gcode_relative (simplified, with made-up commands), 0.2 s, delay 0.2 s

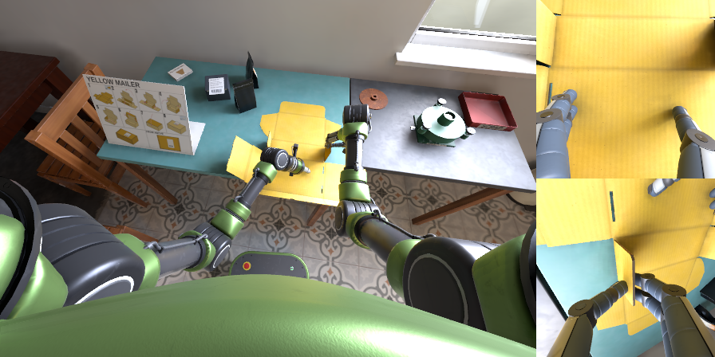R 635 -245 851, 22 35 -91, 6 92 38, 0, tips 0 -4 145, 12 10 147, -12 11 147. L 539 -79 799, 41 -5 -91, -18 -98 -3, 126, tips 0 74 146, 12 -74 147, -12 -75 146. Base. Camera 90 3 1622, 43 2 -90, 5 -100 0

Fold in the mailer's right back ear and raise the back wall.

T1 G91 G1 X-22.2 Y4.9 Z6.4 A-0.1 B-3.5 C-0.1 S0.0
T2 G91 G1 X0.0 Y0.0 Z0.0 A0.0 B0.0 C0.0 S116.2
